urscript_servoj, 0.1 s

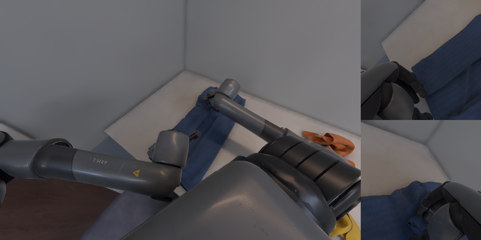R joints -20 54 6 127 26 -73 52, 457 -448 846, 1 0 -100, 88 -48 1, 34, tips 16 21 123, 26 72 125, 6 72 125, -15 72 121. L joints 82 23 -86 137 63 -104 146, 282 -86 883, -24 -7 -97, -93 -28 25, 26, tips 17 -25 124, 25 -68 125, 6 -68 124, -15 -69 121. Torso joints 601. Base. Head -31 52. Camera 115 -39 1350, 53 -32 -78, -52 -85 0
servoj([-0.3472, 0.9493, 0.1041, 2.2166, 0.4521, -1.2763, 0.9041]) # right
rq_move(164) # right
set_thumb([0.016, 0.021, 0.123]) # right
set_index([0.026, 0.072, 0.125]) # right
set_middle([0.006, 0.072, 0.125]) # right
set_ring([-0.015, 0.072, 0.121]) # right
servoj([1.4231, 0.4087, -1.5071, 2.3924, 1.0991, -1.8070, 2.5492]) # left
rq_move(185) # left
set_thumb([0.017, -0.025, 0.124]) # left
set_index([0.025, -0.068, 0.125]) # left
set_middle([0.006, -0.068, 0.124]) # left
set_ring([-0.015, -0.069, 0.121]) # left
set_torso([0.601])
set_base([0.000, 0.000, 0.0000])
set_head([-0.5481, 0.9005])

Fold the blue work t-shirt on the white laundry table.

servoj([-0.3502, 0.9392, 0.0866, 2.2009, 0.4327, -1.2545, 0.9031]) # right
set_thumb([0.017, 0.021, 0.124]) # right
rq_move(184) # left
